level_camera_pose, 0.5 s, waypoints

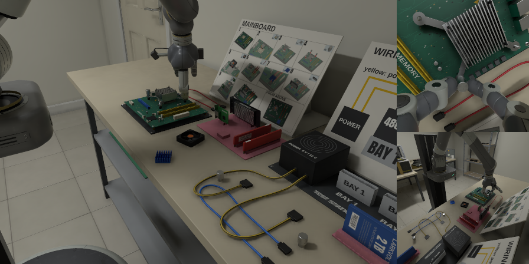R -54 375 999, 0 98 17, 1 -17 98, 11, tips 0 -20 175, 30 117 164, 0 15 178, -30 117 163. Camera 434, -1 47 88, 100 2 0
R486594500500598517501483598011t500500500i500500500m500500500r500500500

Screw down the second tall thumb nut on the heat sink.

R486594500514598511577483561000t500506498i500490507m500491497r500485510
